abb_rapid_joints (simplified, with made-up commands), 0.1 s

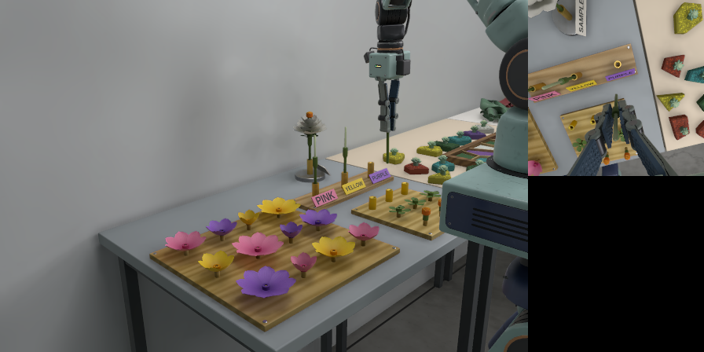R joints 15 41 -23 87 17 57 -42, 505 -281 170, -2 0 -100, 0 -100 0, 12. Torso joints 384. Base. Camera -254 817 475, 71 -62 -32, -67 -75 -4
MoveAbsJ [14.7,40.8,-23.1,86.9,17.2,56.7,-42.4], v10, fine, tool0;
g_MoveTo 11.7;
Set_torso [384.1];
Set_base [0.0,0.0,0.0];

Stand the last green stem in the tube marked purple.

MoveAbsJ [16.4,47.8,-22.0,74.3,17.9,61.6,-40.5], v600, fine, tool0;
g_MoveTo 8.1;
Set_base [-0.1,0.0,0.0];
